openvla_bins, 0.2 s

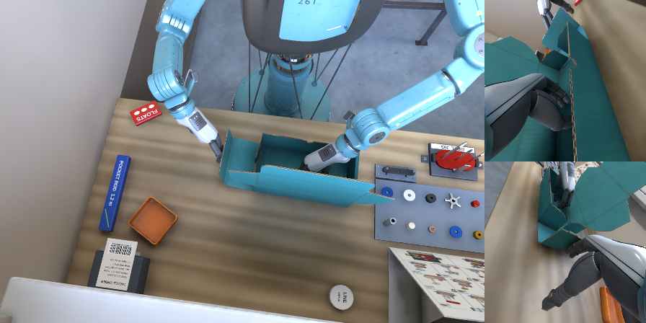R -99 -50 998, -3 39 92, 72 65 -26, 96, tips 15 -12 123, 21 105 124, 4 106 125. L 199 43 992, 1 58 82, 96 -23 16, 29, tips 14 -25 124, 21 -68 125, 4 -68 125. Base. Camera 969, 0 -33 -94

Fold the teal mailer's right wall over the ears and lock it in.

131 132 142 137 123 130 255 128 128 128 128 128 128 128 128 128 128 128 128 128 128 128 75 128 128 128 128 128 128 128 128 128 128 128 128
